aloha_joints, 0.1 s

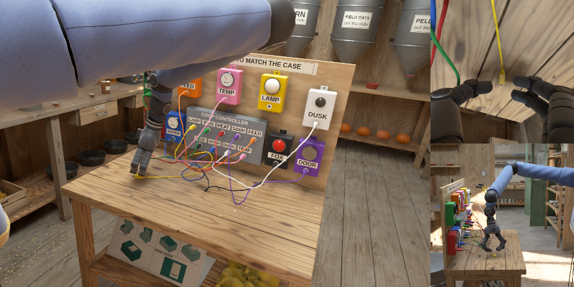R joints 102 22 -119 107 -51 14 -38, 667 35 37, -15 24 -96, -85 -53 0, 34, tips 0 -29 159, 15 28 160, -15 28 160. Torso joints 723. Base. Camera -8 -683 542, 80 48 -37, 54 -84 8
[1.779, 0.391, -2.072, 1.868, -0.891, 0.242, -0.657, 0.22, 0.000, -0.029, 0.159, 0.015, 0.028, 0.160, -0.015, 0.028, 0.160, 0.723, 0.000, 0.000, 0.000]

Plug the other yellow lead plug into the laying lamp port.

[1.769, 0.389, -2.075, 1.863, -0.885, 0.228, -0.663, 0.23, 0.000, -0.030, 0.159, 0.015, 0.028, 0.160, -0.015, 0.028, 0.160, 0.723, 0.000, 0.000, 0.000]
